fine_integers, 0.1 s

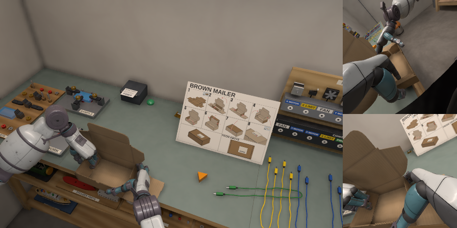R 733 -41 42, 9 87 -49, 98 -17 -13, 119, tips 21 -28 144, 30 142 145, 6 144 146. L 727 137 53, 5 14 -99, -4 99 14, 18, tips 22 -32 153, 22 -87 155, 8 -54 93. Base. Camera 195 -451 1009, 69 26 -68, 38 -92 3
73334,-4146,4196,-17485,-13595,-9014,11900,2126,-2758,14386,2971,14160,14503,558,14415,14595,72720,13716,5269,-589,30809,2125,1840,2150,-3193,15300,2222,-8747,15464,829,-5399,9309,0,0,0

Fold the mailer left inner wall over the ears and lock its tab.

73475,-4143,4004,-17471,-13613,-9092,11900,2026,-2558,14487,2961,14128,14600,538,14386,14605,72934,13921,4573,-441,30845,2411,1171,2150,-4093,15300,2210,-8945,15458,793,-5390,9265,-13,0,0
